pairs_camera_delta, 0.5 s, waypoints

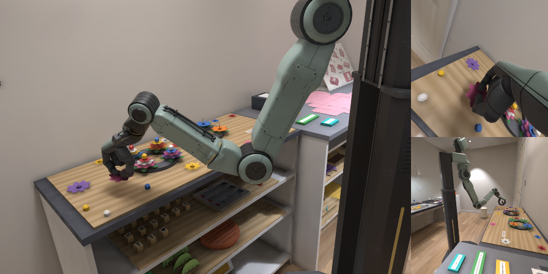R -264 121 961, 5 93 37, -82 -17 54, 2, tips 22 40 129, 25 69 131, 8 53 80, -13 50 72. Base. Camera 514, -6 -93 -37

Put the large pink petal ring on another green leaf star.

position x=+41 y=-67 z=+98 rotation rx=+0.2 ry=-0.4 rz=-0.5 grip=-1 thumb thumb_x=+0 thumb_y=+6 thumb_z=-2 index index_x=+0 index_y=-5 index_z=-2 middle middle_x=+0 middle_y=+1 middle_z=-3 ring ring_x=+0 ring_y=+1 ring_z=-3 | base forward=+0 left=+0 turn_left=+0.0
